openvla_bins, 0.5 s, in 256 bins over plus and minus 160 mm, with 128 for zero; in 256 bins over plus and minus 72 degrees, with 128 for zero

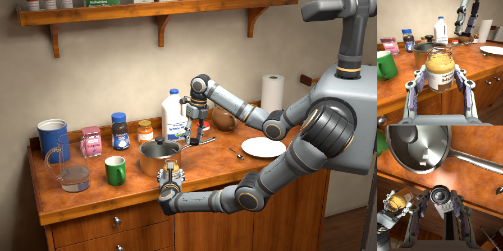R 18 51 1764, -13 92 38, 77 -15 62, 49. L -65 180 1662, -2 -32 95, 100 -2 1, 58. Camera 925, -1 -92 -40

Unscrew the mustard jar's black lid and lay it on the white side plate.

203 137 188 127 136 128 96 128 128 128 128 128 128 117
